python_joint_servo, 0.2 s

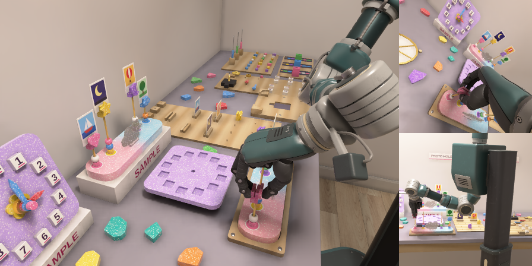R joints 31 -5 -54 91 -20 -115 75, 491 72 934, -2 -12 -99, 82 -56 5, 12, tips 14 34 123, 23 61 125, 5 61 124, -10 43 56, -22 41 51. Torso joints 802. Base. Camera 669 381 1255, -20 -83 -52, -97 23 1
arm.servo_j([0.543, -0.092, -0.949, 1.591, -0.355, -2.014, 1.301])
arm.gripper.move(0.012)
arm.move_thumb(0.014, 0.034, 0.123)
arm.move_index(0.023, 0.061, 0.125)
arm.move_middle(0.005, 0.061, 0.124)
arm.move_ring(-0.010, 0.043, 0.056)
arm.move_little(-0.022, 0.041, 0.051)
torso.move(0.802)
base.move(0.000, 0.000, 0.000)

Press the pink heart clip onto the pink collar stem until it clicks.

arm.servo_j([0.544, -0.091, -0.950, 1.591, -0.351, -2.013, 1.302])
arm.gripper.move(0.000)
arm.move_thumb(0.018, 0.061, 0.111)
arm.move_index(0.022, 0.045, 0.119)
arm.move_middle(0.005, 0.048, 0.118)
arm.move_little(-0.022, 0.042, 0.050)
